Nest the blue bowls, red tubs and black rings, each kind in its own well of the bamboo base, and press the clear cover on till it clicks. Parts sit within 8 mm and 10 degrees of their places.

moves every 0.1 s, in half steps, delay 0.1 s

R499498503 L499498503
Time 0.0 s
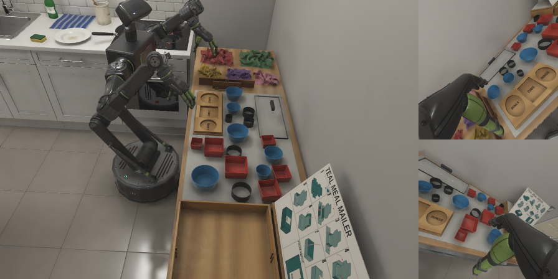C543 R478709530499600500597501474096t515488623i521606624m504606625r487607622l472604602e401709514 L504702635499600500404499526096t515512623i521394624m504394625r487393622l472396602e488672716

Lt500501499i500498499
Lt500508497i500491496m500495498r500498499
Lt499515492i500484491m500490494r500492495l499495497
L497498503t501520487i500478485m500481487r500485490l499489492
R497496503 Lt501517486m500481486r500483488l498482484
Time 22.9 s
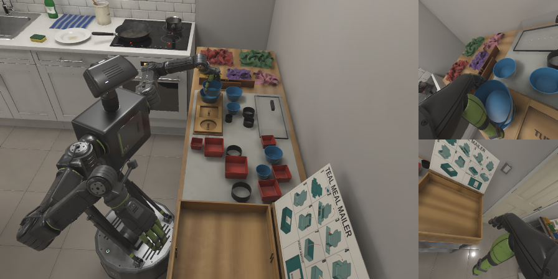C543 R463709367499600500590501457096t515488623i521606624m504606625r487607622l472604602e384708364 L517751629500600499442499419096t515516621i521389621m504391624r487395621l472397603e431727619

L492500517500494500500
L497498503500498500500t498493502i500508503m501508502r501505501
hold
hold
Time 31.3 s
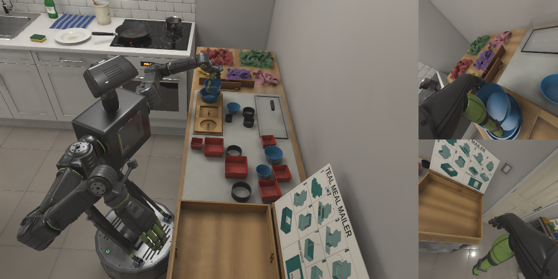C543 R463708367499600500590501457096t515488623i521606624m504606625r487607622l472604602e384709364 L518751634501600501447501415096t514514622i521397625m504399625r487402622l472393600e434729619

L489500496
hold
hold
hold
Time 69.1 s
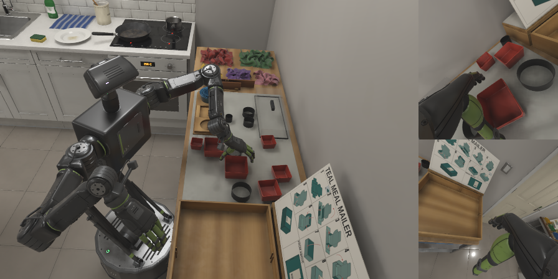C543 R463709366499600500590501457096t515488623i521606624m504606625r487607622l472604602e384709364 L545764491500600500400500503096t515526615i521381615m504379617r487379613l473386595e512696567

hold
L498498505
L499498507
hold
hold
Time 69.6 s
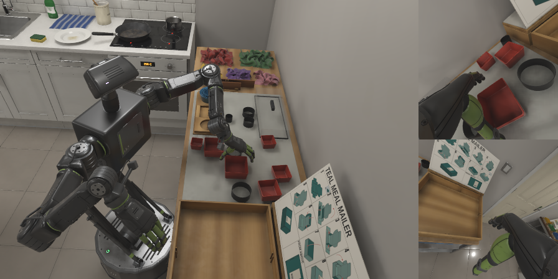C543 R463709366499600500590501457096t515488623i521606624m504606625r487607622l472604602e384709364 L545764492500600500400500503096t515526615i521381615m504379617r487379613l473386595e512696567

hold
L497508499t500497503i500503503m500506504r500504503l499505504
L498520496t500495503
L499528498499502498500i500504503m500506503r500504503l499510507
L500530500t500497501i500506503m500506503r500504503l500508505
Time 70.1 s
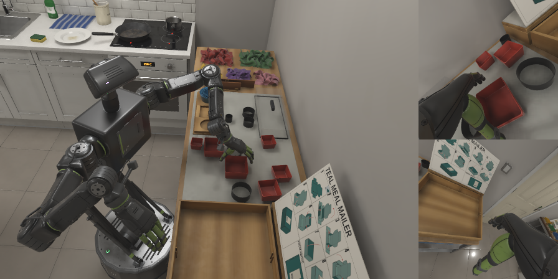C543 R463709366499600500590501457096t515488623i521606624m504606625r487607622l472604602e384709364 L545766491500600500400500504096t515524617i521382617m504384620r487382615l472391599e512697567

L499522503t500498501i500506504m500505503r500504503
L499514503t500498501m500505503r500505503l500505502
Lt500497502i500504503m500505503r500505503l500505502
Lt500495503i500507504m500505502r500505503l500505502
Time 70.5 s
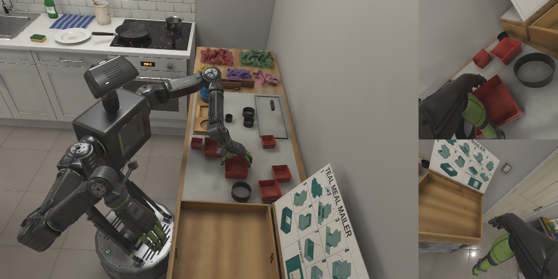C543 R463709366499600500590501457096t515488623i521606624m504606625r487607622l472604602e384709364 L545772491500600500400500504096t515520619i521388621m504390623r487387618l473402605e513700566

Lt500495503i500508503m500505501r500505502l500506502
Lt500495502i500503501m500505500r500506501l499506501
Lt500498500m500505500r500505501l499504500
Lt500495502i500502501m500501500r500507500l499495498
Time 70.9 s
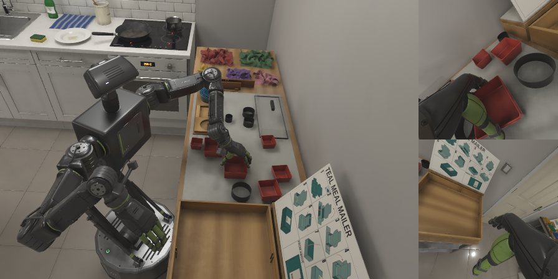C543 R463709366499600500590501457096t515488623i521606624m504606625r487607622l472604602e384709364 L545772491501600500400501504096t515519620i521393624m504396625r487394621l474414610e513700566

Lt500489504i500505502m500501501l499484494
Lt499483505i500507502m500502500r500501500
L499496503t500479506i500508503m500504501r500503501
L499482503t500481505
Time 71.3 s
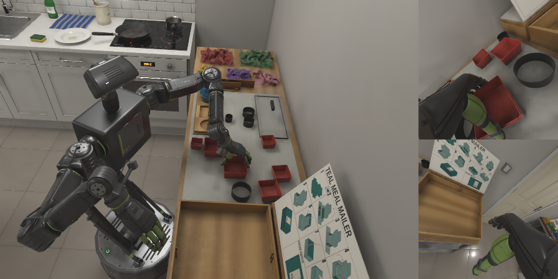C543 R463709366499600500590501457096t515488623i521606624m504606625r487607622l472604602e384709364 L545772491500600500400500504096t515519621i521393624m504396625r487397621l473406607e513700566

L500460504m500505501
L496434515t499483504i500509503e487468519
L491422530
L484438557
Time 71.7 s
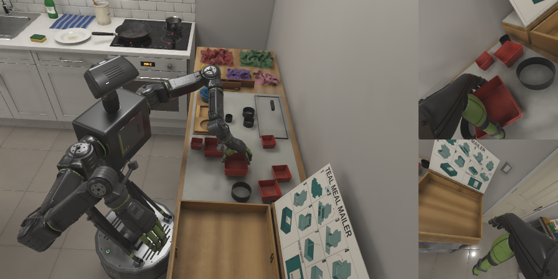C543 R463709366499600500590501457096t515488623i521606624m504606625r487607622l472604602e384709364 L545764492500600500400500504096t516517621i521393624m504395625r487396621l473403606e512696568

L477466582t498484504i500510503
L472486600499500503500
L471496609
L470500611
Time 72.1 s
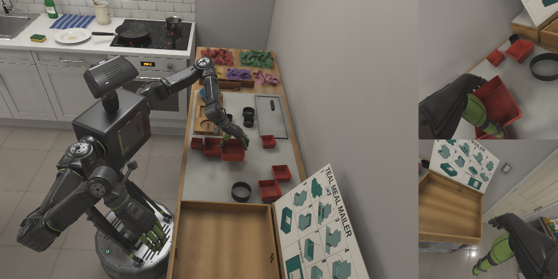C543 R463709366499600500590501457096t515488623i521606624m504606625r487607622l472604602e384708364 L540755508500600500400500504096t516517621i521393624m504395625r487396621l473403606e503696585

L470498610
L469498608
L469498608t497484504r501505501
L471498609
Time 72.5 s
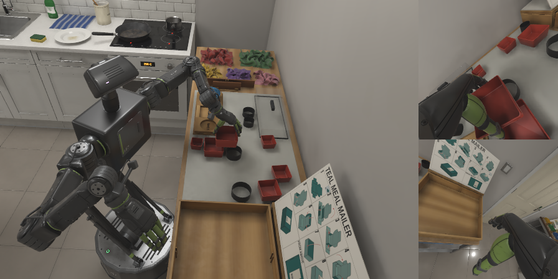C543 R463709367499600500590501457096t515488623i521606624m504606625r487607622l472604602e384708364 L534755531500600499400500505096t515517621i521393624m504395625r487396621l473402606e485708606

L470500610e389582545
L469504608502498499500
L469510608
L467512609e385566507
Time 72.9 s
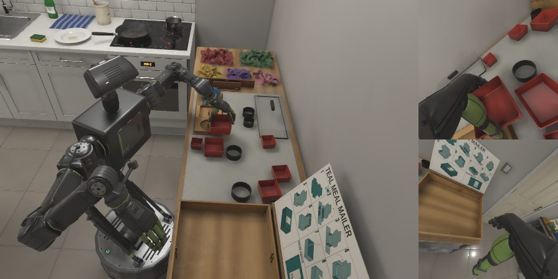C543 R463709367499600500590501457096t515488623i521606624m504606625r487607622l472604602e384709364 L528756554500600499400500504096t514517621i521394624m504396625r488396621l473402606e460725617

L467514609501500502500t500484505e393562495
L468514606
L470514605
L470512601e426526485
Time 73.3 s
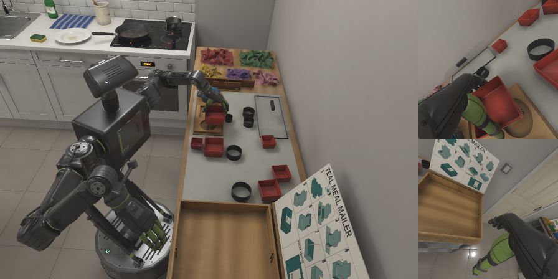C543 R463708367499600500590501457096t515488623i521606624m504606625r487607622l472604602e384708364 L521759578499600499400499504096t514518621i521394624m504396625r488396621l473402606e436738617

L471512594e440524483
L480510570
L488508542
L495504519
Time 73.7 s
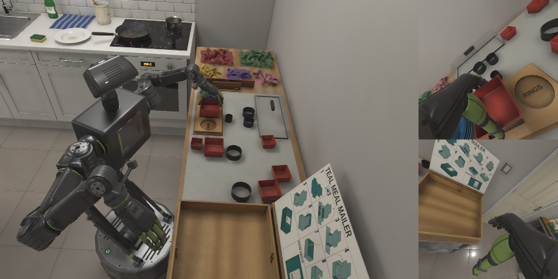C543 R463708367499600500590501457096t515488623i521606624m504606625r487607622l472604602e384709364 L515762597499600499400500504096t515518621i521394624m504396625r488396621l473402606e423743614

hold
hold
hold
L499498498
hold
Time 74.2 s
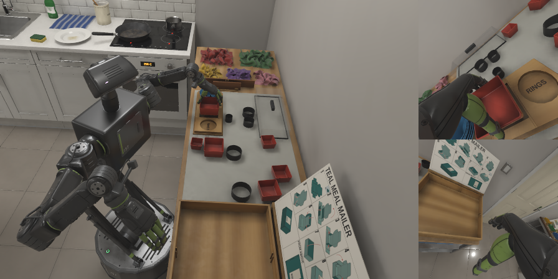C543 R463709367499600500590501457096t515488623i521606624m504606625r487607622l472604602e384709364 L514762600499600500400499504096t515518621i521394624m504396625r488396621l473402606e422743613

L501498497
L500498496
hold
hold
hold
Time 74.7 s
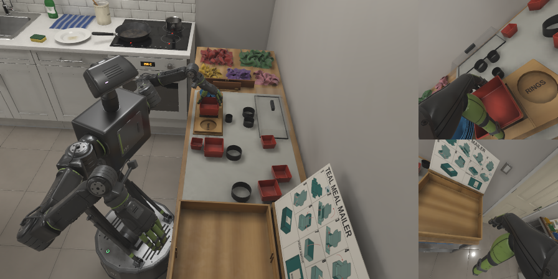C543 R463709367499600500590501457096t515488623i521606624m504606625r487607622l472604602e384709364 L514762599499600500400499504096t515518621i521394624m504396625r488396621l473402605e422743613

L502508499499500498500
L502516499
L500522500501500497500t500484504i500508502r500505502
L499524498501502497500e489516490
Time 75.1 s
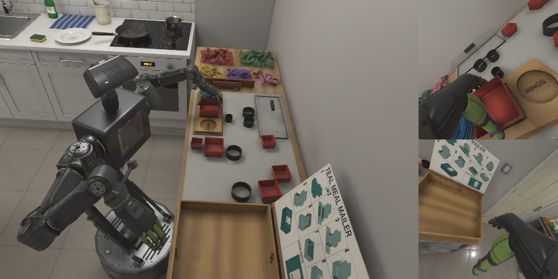C543 R463709367499600500590501457096t515488623i521606624m504606625r487607622l472604602e384709364 L514765599500600499400500504096t515518621i521394624m504396625r488396621l473402605e421743613

L499520498
L500512500499500498500r500503501
hold
L502500499t497486503i500509503
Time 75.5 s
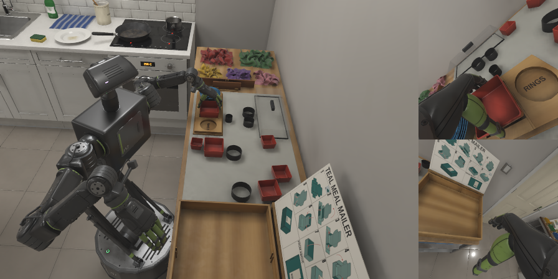C543 R463709367499600500590501457096t515488623i521606624m504606625r487607622l472604602e384708364 L514769599502600499400502504096t517516622i521393623m504395625r487395622l473402605e419746611

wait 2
L502502499t497490503i500508503m500505501r500503501
Lt499497501i500503501m500502500r500501500l500499500
Lt500501500i500499499m500499500r500499500
L500498500t501501500i500495498m500496499r500496499l500498499
L499482498500502500500t501502499i500491495m500494497r500494498l500496498
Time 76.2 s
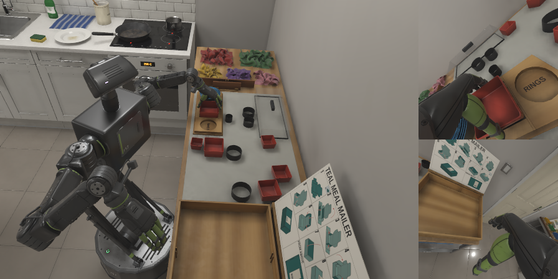C543 R463709367499600500590501457096t515488623i521606624m504606625r487607622l472604602e384708364 L514769599502600499400502504096t515519621i521393624m504395625r487395622l473401605e419746611

L499466492500504500500t500507495i500485491m500491495r500490495l500487491
L501464478500514500500t500505496i500490494
L503472462501524502500t499501498i501496497e522492510
L505480447501530502500i501500499m500498499l499496497e528496509
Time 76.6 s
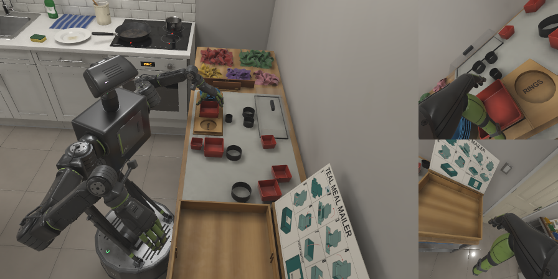C543 R463709367499600500590501457096t515488623i521606624m504606625r487607622l472604602e384708364 L514764597501600499400502509096t516525617i520383619m504386621r487385617l473392600e421743613

L507486440500534500500t500498501i501499499l499496497
L505492437500538500500
L503494437500538500500t500499500
L503494437500538500500e534492507
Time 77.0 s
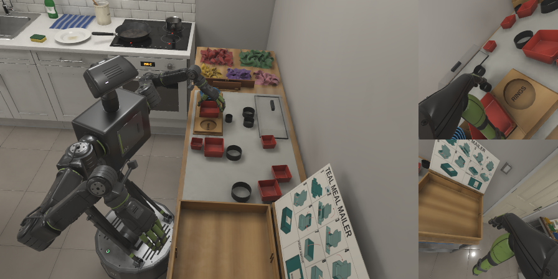C543 R463709367499600500590501457096t515488623i521606624m504606625r487607622l472604602e384709364 L515761585501600499406501534096t516522618i521386621m504385620r487384617l473389598e427742615

L505494437500538500500e540492506
L505496437500538500500e543488507
L505498437500538500500e543486507
L504498439500536500500e546482506
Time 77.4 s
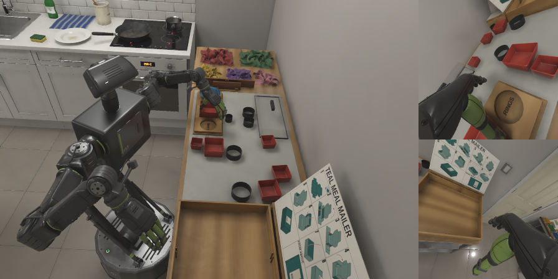C543 R463709367499600500590501457096t515488623i521606624m504606625r487607622l472604602e384709364 L516760571500600500419500559096t515521618i521386621m504384620r487384617l472388597e435739617

L504498439500536500500e548480505
L503502437500538500500e550476504
L503502437500538500500e555478500
L503502437500536500500
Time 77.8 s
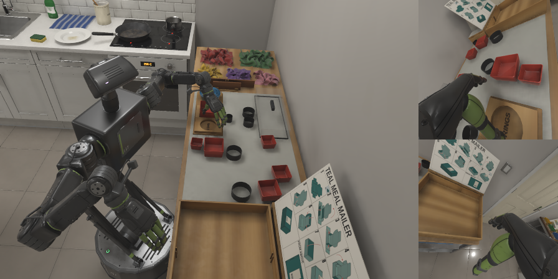C543 R463709367499600500590501457096t515488623i521606624m504606625r487607622l472604602e384709364 L517760558500600500439500579096t515521618i521386621m504384620r487384617l472388597e445735618

L506504438500536500500
L504506439500538500500
L503506437498538501500
L503506437498538501500
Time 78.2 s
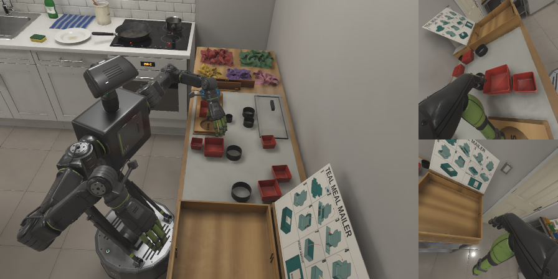C543 R463709367499600500590501457096t515488623i521606624m504606625r487607622l472604602e384709364 L518761544500600501464499593096t515521617i521386621m504384620r487384617l472388597e458728617

L504508439500536500500
L503510442499534498500
L502510445499532498500
L501506458500524500500
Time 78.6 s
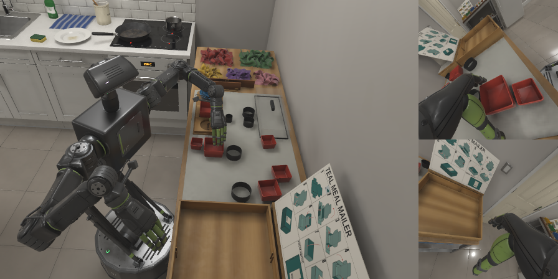C543 R463709367499600500590501457096t515488623i521606624m504606625r487607622l472604602e384709364 L519763531500600500490500600096t515522617i521386621m504384620r487384617l472388597e473717613

L500502476498516501500
L498500490
L497498499499502498500
hold
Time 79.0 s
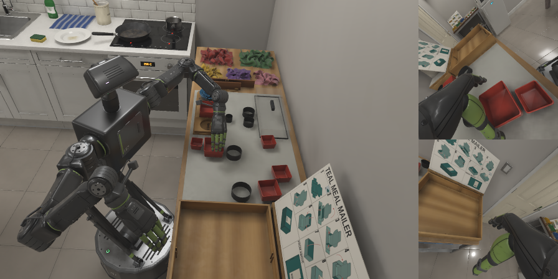C543 R463709366499600500590501457096t515488623i521606624m504606625r487607622l472604602e384709364 L519765525499600500504500600096t515522617i521386621m504384620r487384617l472388597e480712610

hold
hold
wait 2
L499498503
hold
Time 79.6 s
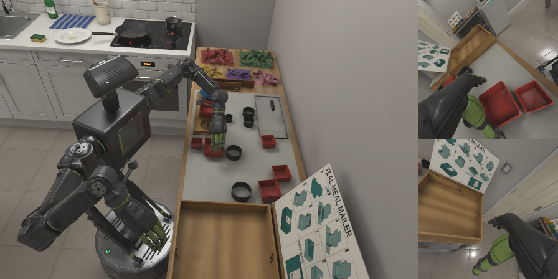C543 R463709367499600500590501457096t515488623i521606624m504606625r487607622l472604602e384709364 L519765525500600500504500600096t515522617i521386621m504384620r487384617l472388597e480712610

hold
hold
L496508502t500496503i500512505m500505503r500506503l500510507
L497518503
L497526503m500505503r500506503
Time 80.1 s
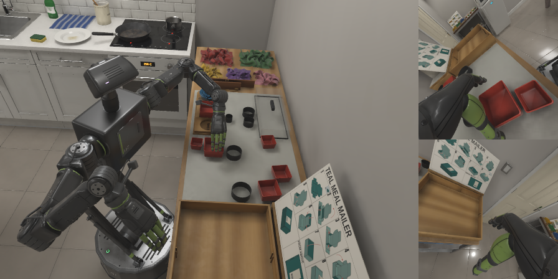C543 R463709367499600500590501457096t515488623i521606624m504606625r487607622l472604602e384709364 L519765525500600500504500600096t515521618i521389622m504385621r487385617l472390599e480712610

L499528503t500494503i500505501m500505503r500505503l500504502
L498524501t500494503i500503500m500505502r500504502l500504502
L498516501i500499500m500505502r500504501l500504502
Lt500497501m500505500r500505500l500505502
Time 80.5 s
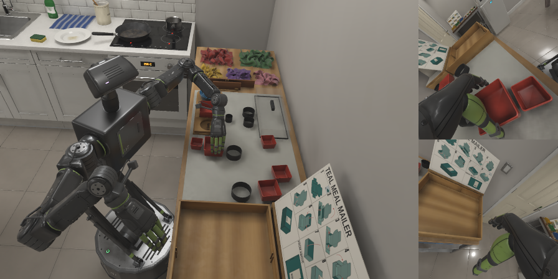C543 R463709367499600500590501457096t515488623i521606624m504606625r487607622l472604602e384709364 L519771525500600500504500600096t515515622i521400626m504392625r487392621l473402605e480712610

Lt500499500m500505500r500506500l500505502
Lm500505500r500506500l500505502
Lm500506500r500506500l499506501
Li500498499m500505500r500501500
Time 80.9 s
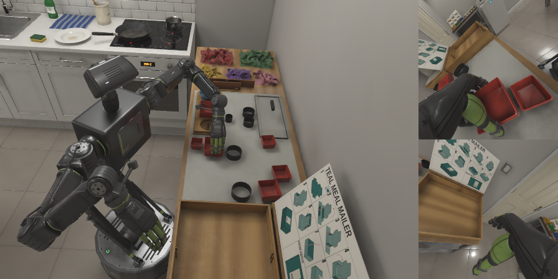C543 R463709367499600500590501457096t515488623i521606624m504606625r487607622l472604602e384709364 L519772525500600500504500600096t515514622i521396625m504398625r487399621l473410609e480712610

Lm500505500l500504500
Lt500488503i500503501m500501500r500502501l500490497
Lt500483504i500507502m500502500
Lt500479504i499510503m500503500
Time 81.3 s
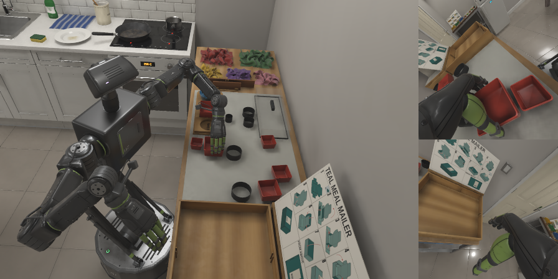C543 R463709367499600500590501457096t515488623i521606624m504606625r487607622l472604602e384709364 L519772525500600500504500600096t516514622i521395624m504401625r487400621l473413609e480712610

Lm500507501
Lt499482503
hold
Li500508502
Lt498483503
hold
L498496501
L498482501
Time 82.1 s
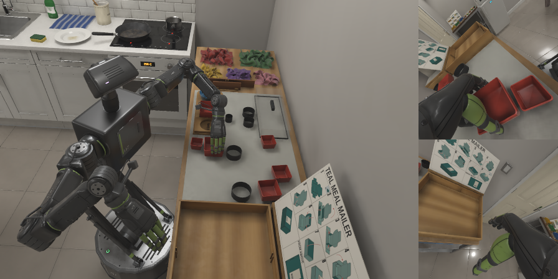C543 R463709367499600500590501457096t515488623i521606624m504606625r487607622l472604602e384709364 L519772525500600500504500600096t515510623i521398625m504400625r487400622l473404607e480712610

L499462503
L497442508500496500500
L496434515500490500500
L496446530500482500500
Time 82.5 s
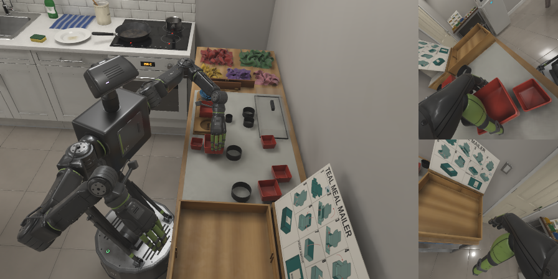C543 R463709367499600500590501457096t515488623i521606624m504606625r487607622l472604602e384709364 L519765526500600500503500600096t515511623i521398625m504400625r487400622l473404607e479713610

L496466545500474500500
L496478556500466500500
L496484561500464500500
L494486562500464500500
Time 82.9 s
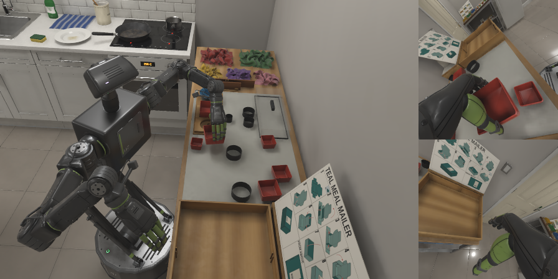C543 R463709367499600500590501457096t515488623i521606624m504606625r487607622l472604602e384709364 L518756534500600500484500599096t515511623i521398625m504400625r487400622l473404607e469719615

L493488560501464502500
L495488559501464502500
L496488561500462500500
L496490561500462500500
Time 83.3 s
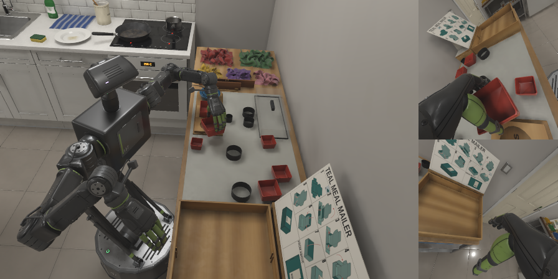C543 R463709367499600500590501457096t515488623i521606624m504606625r487607622l472604602e384709364 L517754548500600500458500591096t515511623i521398625m504400625r487400622l473404607e456727618

L495492559500464500500
L495492559500464500500
L496494561500464500500
L496496561501464502500e462518497
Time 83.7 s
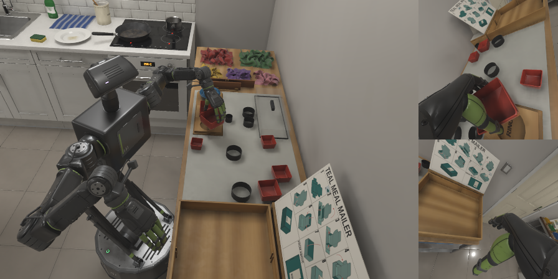C543 R463709367499600500590501457096t515488623i521606624m504606625r487607622l472604602e384709364 L516752561500600499434501575096t515511623i521398625m504400625r487400622l473404607e444732619

L496496561501464502500e465518496
L498496560502464499500e463518495
L498496560502464499500
L495498559500462500500
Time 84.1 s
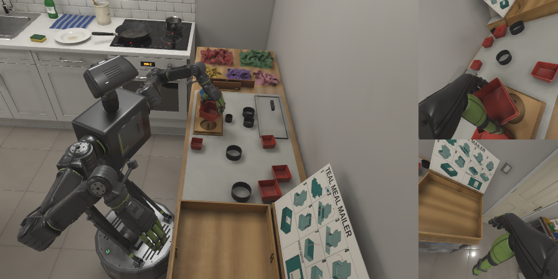C543 R463708367499600500590501457096t515488623i521606624m504606625r487607622l472604602e384709364 L516752574500600500416500555096t515511623i521398625m504400625r487400622l473404607e436736618

L495500559500462500500
L496502561500464500500e473508494
L498502560501464502500e481508495
L498504555500466500500
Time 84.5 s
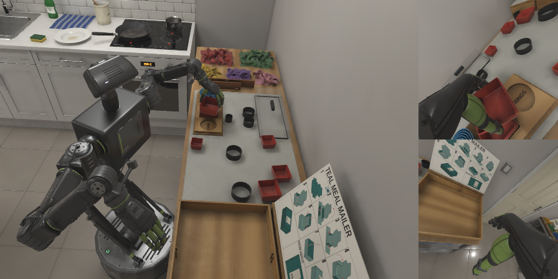C543 R463709367499600500590501457096t515488623i521606624m504606625r487607622l472604602e384709364 L515752587500600499404500529096t515511623i521398625m504400625r487400622l473404607e429738617

L498504549502468499500
L497502538502476499500
L499500522500486500500
L500500511501494502500
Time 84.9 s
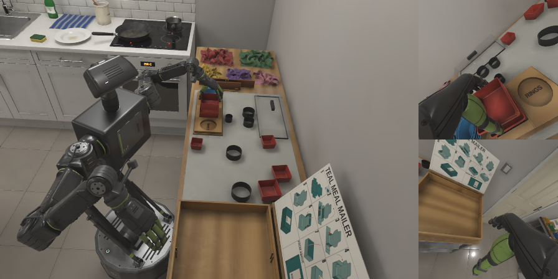C543 R463709367499600500590501457096t515488623i521606624m504606625r487607622l472604602e384709364 L514753598500600500400500507096t515511623i521398625m504400625r487400622l473404607e425738616

L499500503t499484503i500507502r500504501
hold
L499500498500500500500
hold
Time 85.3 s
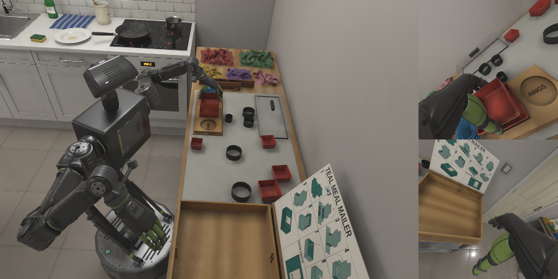C543 R463709367499600500590501457096t515488623i521606624m504606625r487607622l472604602e384709364 L514753599500600500400500504096t515511623i521398625m504400625r487400622l473404607e424738616

L499506498
L499516498
L500530500e488518492
L502540499
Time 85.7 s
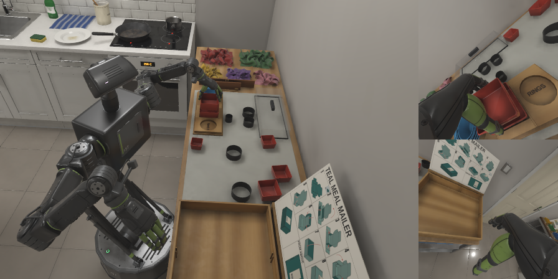C543 R463709367499600500590501457096t515488623i521606624m504606625r487607622l472604602e384709364 L514755599500600500400500504096t515511623i521398625m504400626r487400622l473404607e423738615

L502538499497500499500
L499530498
L499520498
L502512499
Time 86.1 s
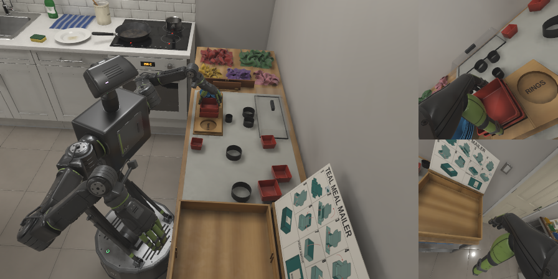C543 R463709367499600500590501457096t515488623i521606624m504606625r487607622l472604602e384709364 L514763599500600499400500504096t515511623i521398625m504401626r487400622l473404607e420742614

L502504499
hold
hold
hold
hold
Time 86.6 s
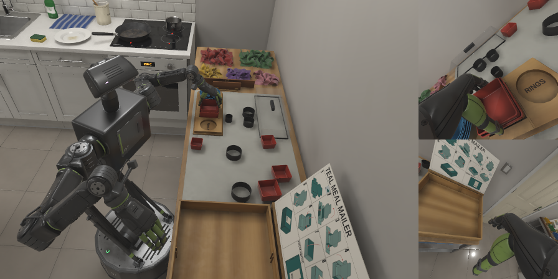C543 R463709367499600500590501457096t515488623i521606624m504606625r487607622l472604602e384709364 L514765599500600499400500504096t515511623i521398625m504401626r487400622l473404607e420742613

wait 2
L501500497t500492502i500503501m500503500r500501500
Lt499500500i500499500m500501500r500500501
Lt500502500i500498499m500498500r500498500l500498499
L502496499t500503499i500496498m500495500r500496500l500496498
L505484491t501506497i500490495m500489498r500490497l500490495
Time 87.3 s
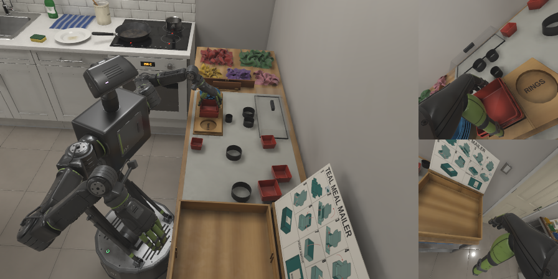C543 R463709367499600500590501457096t515488623i521606624m504606625r487607622l472604602e384709364 L514765599500600499400500504096t515514622i521398625m504399626r487399622l473403606e420742613

L510476478501498502500t500505498i500490495m500491498l500488493
L523476448t500502499i500493497l500492495e543488514
L538480422500498500500t500499500i500497498e566482517
L545484408502496499500e580476517
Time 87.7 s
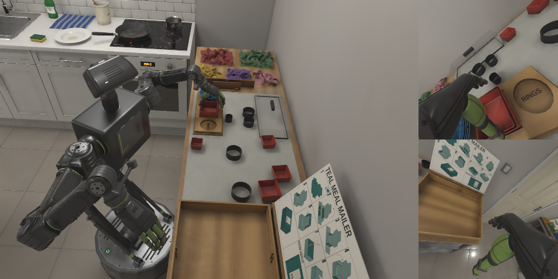C543 R463708367499600500590501457096t515488623i521606624m504606625r487607622l472604602e384709364 L517761591499600499400499503096t515518621i521393624m504390624r487390619l472392600e425740615

L547486403t500499500e591466517
L547488403500496500500e599458511
L545490404e607450501
L546490401499496498500e608442496
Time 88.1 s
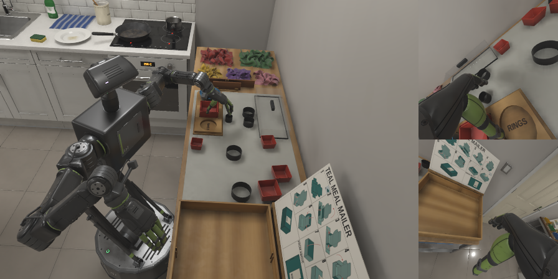C543 R463709367499600500590501457096t515488623i521606624m504606625r487607622l472604602e384709364 L528758571499600500400499500096t515517621i521394624m504389624r487389619l472392599e445733618

L546492401e613434483
L544494402500496500500
L544494402
L546496401500496500500
